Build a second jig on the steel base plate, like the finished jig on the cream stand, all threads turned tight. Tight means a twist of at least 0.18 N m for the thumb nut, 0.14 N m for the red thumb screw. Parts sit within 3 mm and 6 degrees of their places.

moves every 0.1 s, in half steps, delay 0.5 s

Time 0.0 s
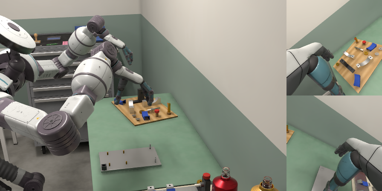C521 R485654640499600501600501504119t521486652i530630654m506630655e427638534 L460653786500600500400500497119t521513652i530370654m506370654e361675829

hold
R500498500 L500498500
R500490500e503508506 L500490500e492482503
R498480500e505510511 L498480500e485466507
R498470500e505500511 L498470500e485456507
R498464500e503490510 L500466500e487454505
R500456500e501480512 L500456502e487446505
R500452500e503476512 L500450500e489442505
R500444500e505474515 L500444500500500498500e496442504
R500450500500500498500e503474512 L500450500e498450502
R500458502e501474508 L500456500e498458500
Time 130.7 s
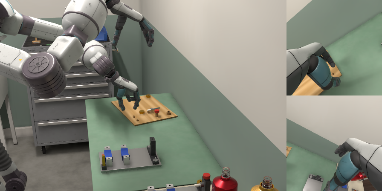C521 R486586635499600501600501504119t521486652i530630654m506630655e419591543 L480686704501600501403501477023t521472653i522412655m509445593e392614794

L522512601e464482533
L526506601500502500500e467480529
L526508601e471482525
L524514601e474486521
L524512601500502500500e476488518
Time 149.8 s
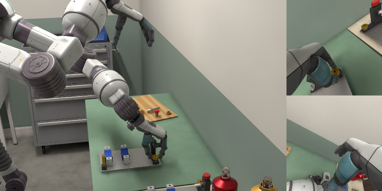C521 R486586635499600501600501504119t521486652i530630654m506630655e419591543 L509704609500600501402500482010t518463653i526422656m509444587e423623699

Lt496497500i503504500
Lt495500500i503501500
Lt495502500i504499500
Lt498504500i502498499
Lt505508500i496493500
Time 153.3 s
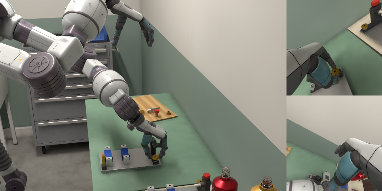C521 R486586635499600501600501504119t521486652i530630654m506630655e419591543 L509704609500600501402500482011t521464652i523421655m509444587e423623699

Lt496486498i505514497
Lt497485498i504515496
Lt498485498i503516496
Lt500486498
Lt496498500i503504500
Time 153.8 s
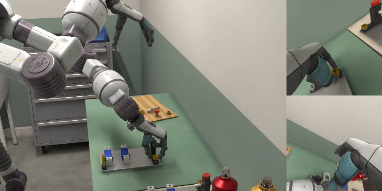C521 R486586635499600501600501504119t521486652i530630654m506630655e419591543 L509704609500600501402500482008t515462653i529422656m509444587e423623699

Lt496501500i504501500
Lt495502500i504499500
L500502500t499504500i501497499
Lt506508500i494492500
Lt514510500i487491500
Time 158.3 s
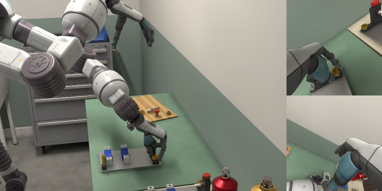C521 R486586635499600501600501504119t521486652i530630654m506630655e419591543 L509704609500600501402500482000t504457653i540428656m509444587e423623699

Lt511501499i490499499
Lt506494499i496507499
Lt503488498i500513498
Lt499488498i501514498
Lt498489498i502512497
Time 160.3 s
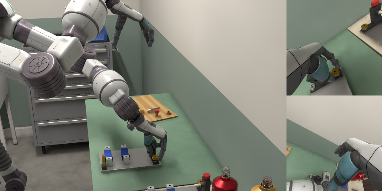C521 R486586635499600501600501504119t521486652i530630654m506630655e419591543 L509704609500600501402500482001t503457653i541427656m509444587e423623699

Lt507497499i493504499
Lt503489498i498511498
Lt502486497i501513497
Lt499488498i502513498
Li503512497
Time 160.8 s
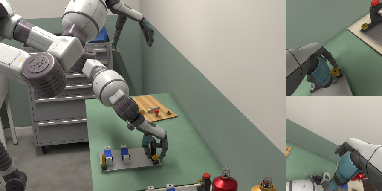C521 R486586635499600501600501504119t521486652i530630654m506630655e419591543 L509704609500600501402500482016t519468653i526417656m509444587e423623699

Lt497488498i504513497
Lt496487497i505513496
Lt496486497i506514496
Lt496485498i505515497
Lt498485498i504515497
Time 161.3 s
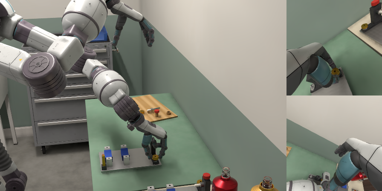C521 R486586635499600501600501504119t521486652i530630654m506630655e419591543 L509704609500600501402500482010t520463653i524421656m509444587e423623699

Lt500485499i502515497
Lt501486498i500515496
Lt496499500i503503499
Lt495502500i504499500
Lt496503500i503498500
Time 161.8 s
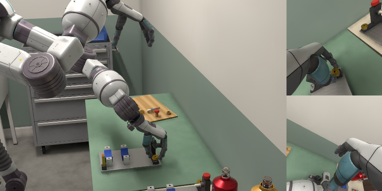C521 R486586635499600501600501504119t521486652i530630654m506630655e419591543 L509704608500600501402500482004t509459653i534425656m509444587e423623699

Lt501506500i498494500
L500500500t510509500i491491500
Lt516510500i485491500
Lt516507500i486494500
Lt510500499i491501499
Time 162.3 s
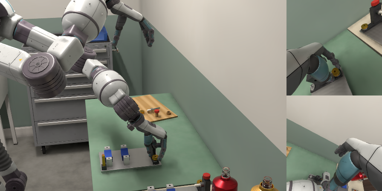C521 R486586635499600501600501504119t521486652i530630654m506630655e419591543 L509704609500600501402500482002t502458653i541427656m509444587e423623699

Lt505492498i497509498
Lt502487498i500514498
Lt499488498i502513498
Lt498489498
Lt497489498i504512497
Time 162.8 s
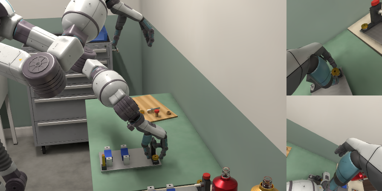C521 R486586635499600501600501504119t521486652i530630654m506630655e419591543 L509704609500600501402500482016t520467653i524417656m509444587e423623699

Lt497488497i505513496
Lt496487497i505514496
Lt496486498i505514496
Lt497485499i504515497
Lt499485499i503515497
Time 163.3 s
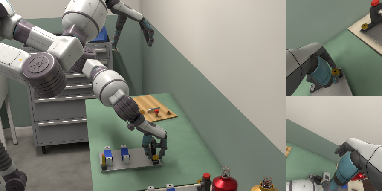C521 R486586635499600501600501504119t521486652i530630654m506630655e419591543 L509704609500600501402500482010t519463653i525421656m509444587e423623699

Lt500485498i500515496
Lt496497500i502503500
Lt495501500i503500500
Lt495502500i504499500
Lt499505500i501497499
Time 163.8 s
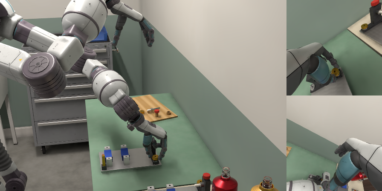C521 R486586635499600501600501504119t521486652i530630654m506630655e419591543 L509704608500600501402500482003t508458653i536426656m509444587e423623699

Lt506508500i494493500
Lt514510500i487491500
Lt517508500i485492500
Lt513503499i489498499
Lt507495499i495506499
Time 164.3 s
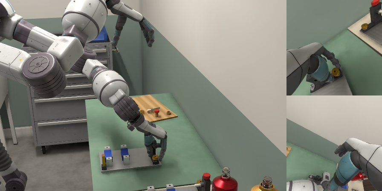C521 R486586635499600501600501504119t521486652i530630654m506630655e419591543 L509704609500600501402500482003t502458653i541426656m509444587e423623699

Lt503489498i499512498
Lt502487498i501513498
Lt499489498i502512498
Lt497489498i503512497
Lt496488497i504513496
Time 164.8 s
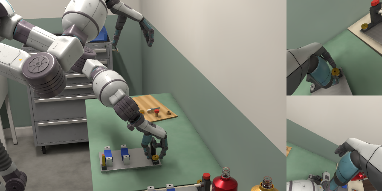C521 R486586635499600501600501504119t521486652i530630654m506630655e419591543 L509704609500600501402500482014t521466653i524419655m509444587e423623699

Lt496487497i505513496
Lt496486498i505514497
Lt497485498i505514497
Lt498485498i504515497
Lt500485498i502515496
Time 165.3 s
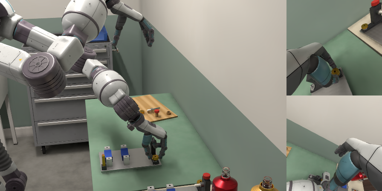C521 R486586635499600501600501504119t521486652i530630654m506630655e419591543 L509704609500600501402500482010t518463653i526421656m509444587e423623699

Lt501486498i499515496
Lt496499500i503502500
Lt494502500i504499500
Lt497504500i503497500
Lt503507500i497494499
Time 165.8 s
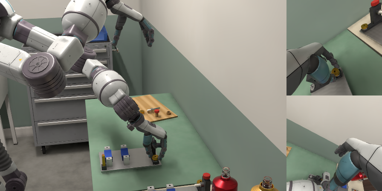C521 R486586635499600501600501504119t521486652i530630654m506630655e419591543 L509704608500600501402500482003t509458653i536426656m509444587e423623699

Lt511509500i489491500
Lt516509500i484491500
Lt514505500i486495500
Lt509499499i493503499
Lt504491498i498510498
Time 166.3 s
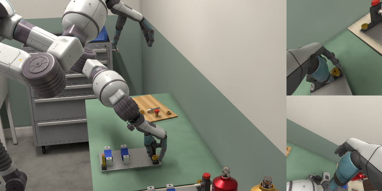C521 R486586635499600501600501504119t521486652i530630654m506630655e419591543 L509704609500600501402500482004t503460653i541425656m509444587e423623699

Lt502487498i501514498
Lt499488498i502513498
Lt498489498
Lt497488498i504512497
Lt497488498i505513497
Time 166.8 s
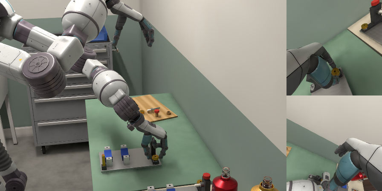C521 R486586635499600501600501504119t521486652i530630654m506630655e419591543 L509704609500600501402500482012t521465652i524420655m509444587e423623699

Lt496487497i506514496
Lt496486497i505514496
Lt498485498i504515496
Lt499485499i502515497
Lt501486499i500515497
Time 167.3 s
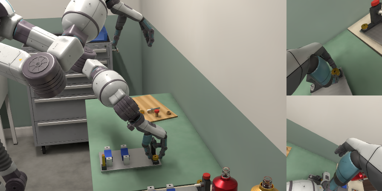C521 R486586635499600501600501504119t521486652i530630654m506630655e419591543 L509704609500600501402500482009t517463653i527421656m509444587e423623699

Lt496498500i503503500
Lt495501500i504500499
Lt496503500i504498499
L500502500t500505500i499495500
Lt508509500i492492500
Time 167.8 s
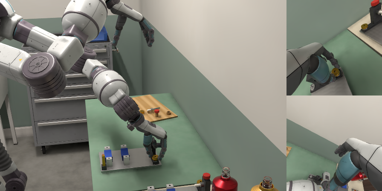C521 R486586635499600501600501504119t521486652i530630654m506630655e419591543 L509704608500600501402500482000t507456653i538427656m509444587e423623699

Lt515510500i486491500
Lt516508500i485493500
Lt511501500i490499500
Lt506493499i496507499
Lt503487498i500513498
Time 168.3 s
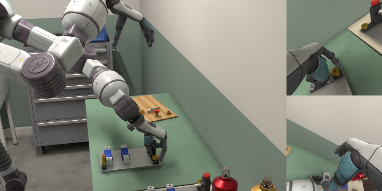C521 R486586635499600501600501504119t521486652i530630654m506630655e419591543 L509704609500600501402500482007t505461653i539423656m509444587e423623699

Lt499488497i501514497
Li502512497
Lt497489497i503512497
Lt497488498i505513497
Lt496487498i505513497
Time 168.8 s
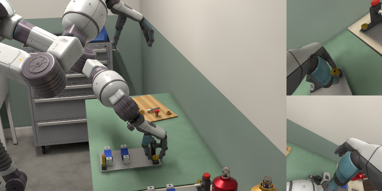C521 R486586635499600501600501504119t521486652i530630654m506630655e419591543 L509704609500600501402500482011t521464653i524420655m509444587e423623699

Lt496486498i505514497
Lt497485498i505515497
Lt498485498i503515496
Lt500485498i501515496
Lt496497500i503504500
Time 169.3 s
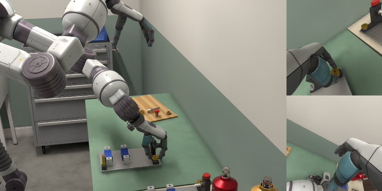C521 R486586635499600501600501504119t521486652i530630654m506630655e419591543 L509704608500600501402500482009t516462653i529422656m509444587e423623699

Lt496500500i504501500
Lt495502500i504499500
Lt498503500i502497499
Lt504507500i495493500
Lt512509500i488491500
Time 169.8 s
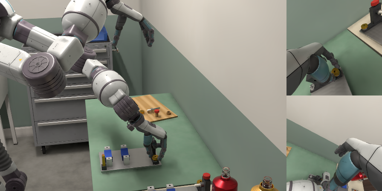C521 R486586635499600501600501504119t521486652i530630654m506630655e419591543 L509704608500600501402500482001t507457653i538427656m509444587e423623699

Lt517509500i484492500
Lt514504500i488497500
Lt508497499i494504499
Lt503490498i498511498
Lt502487497i501514497
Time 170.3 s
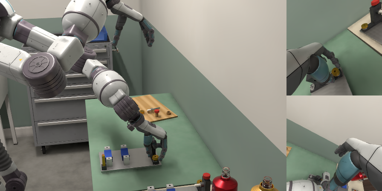C521 R486586635499600501600501504119t521486652i530630654m506630655e419591543 L509704609500600501402500482007t505461653i538423656m509444587e423623699

Lt499489498
Lt498489497i503512497
Lt496488498i504512497
Lt496487498i505513497
Lt496486498i506514497
